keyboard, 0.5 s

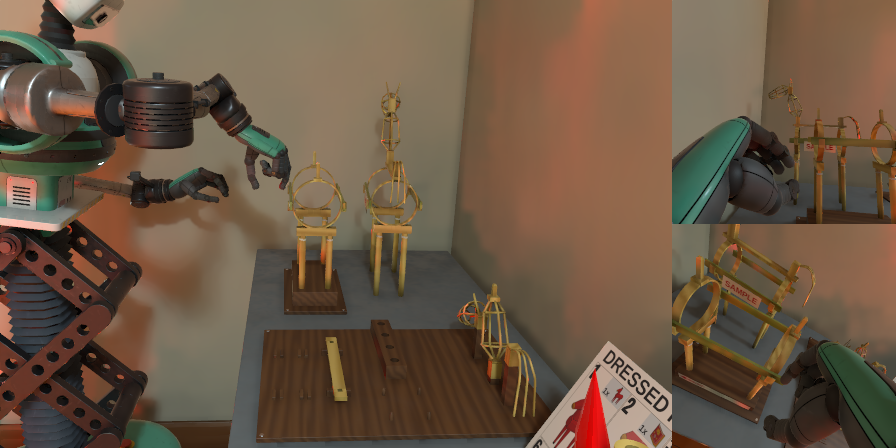R -134 246 1221, 0 98 19, 100 -2 6, 25, tips 15 19 125, 15 75 126, 6 43 75, -9 40 66, -21 39 59. L -291 328 1461, 83 35 -43, -53 73 -43, 13, tips 15 -33 124, 21 -61 125, 4 -61 125, -12 -62 122, -28 -63 109. Base. Camera 524, 1 26 97, 100 -4 0

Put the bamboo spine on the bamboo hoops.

R> d6 f58 s102 i2 x2 thumb 0 2 -1 index 0 -2 0 middle 0 1 0
